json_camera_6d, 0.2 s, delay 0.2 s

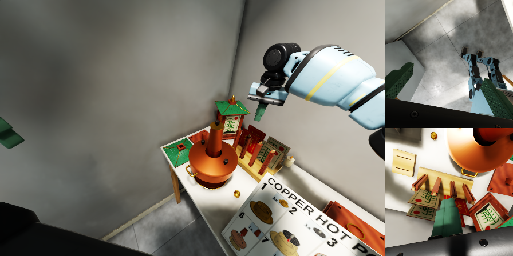R 255 -41 499, 0 78 62, -88 -30 38, 0. L -356 11 219, 0 78 62, 98 12 -16, 110. Base. Camera 610, 0 -79 -62
{"right": {"position": [0.255, -0.041, 0.499], "rotation": [-0.483, 0.542, -0.688, -0.876, -0.302, 0.376], "gripper": 0.000}, "left": {"position": [-0.356, 0.011, 0.219], "rotation": [0.200, -0.609, 0.768, 0.980, 0.122, -0.158], "gripper": 0.110}, "base": [0.000, 0.000, 0.000]}

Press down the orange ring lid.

{"right": {"position": [0.267, -0.040, 0.504], "rotation": [-0.445, 0.555, -0.703, -0.896, -0.281, 0.345], "gripper": 0.000}, "left": {"position": [-0.357, 0.011, 0.219], "rotation": [0.200, -0.608, 0.768, 0.980, 0.122, -0.158], "gripper": 0.110}, "base": [0.000, 0.000, 0.000]}
